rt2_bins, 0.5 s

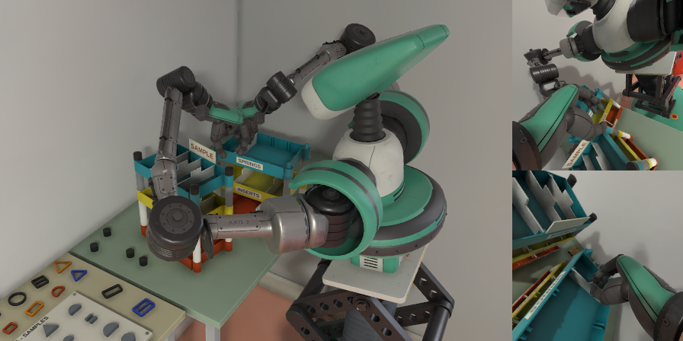R 420 -121 257, 4 -24 -97, 100 7 2, 0, tips 15 38 124, 24 55 125, 7 53 126, -10 42 56, -22 42 51. L 342 91 349, -3 -9 -100, 61 79 -9, 24, tips 15 -28 124, 24 -66 125, 6 -66 125, -10 -40 66, -21 -40 59. Base. Camera -197 1023 978, 38 -75 -53, -88 -47 3

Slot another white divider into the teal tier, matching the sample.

0 129 127 140 128 128 128 206 128 120 128 128 136 128 128 137 128 128 126 130 128 127 129 128 128 128 128 128 128 193 128 128 128 128 128 128 128 128 128 128 128 128 128 128 128 128 128 128
